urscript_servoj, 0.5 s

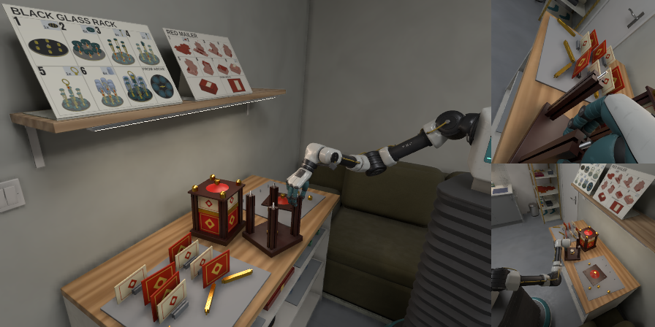R joints 20 46 90 47 -72 -6, 515 -487 195, 2 -4 -100, 100 9 2, 21, tips 16 29 124, 23 66 125, 6 65 125, -10 43 56, -22 42 51. Torso joints 443. Base. Camera 1265 260 724, -52 -79 -33, -84 55 0
servoj([0.3417, 0.8016, 1.5762, 0.8274, -1.2494, -0.1032])
rq_move(198)
set_thumb([0.016, 0.029, 0.124])
set_index([0.023, 0.066, 0.125])
set_middle([0.006, 0.065, 0.125])
set_ring([-0.010, 0.043, 0.056])
set_little([-0.022, 0.042, 0.051])
set_torso([0.443])
set_base([0.000, 0.000, 0.0000])

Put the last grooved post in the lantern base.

servoj([0.3312, 0.7931, 1.5671, 0.8210, -1.2373, -0.1091])
rq_move(237)
set_thumb([0.020, 0.061, 0.111])
set_index([0.022, 0.049, 0.120])
set_middle([0.006, 0.051, 0.119])
set_ring([-0.011, 0.043, 0.056])
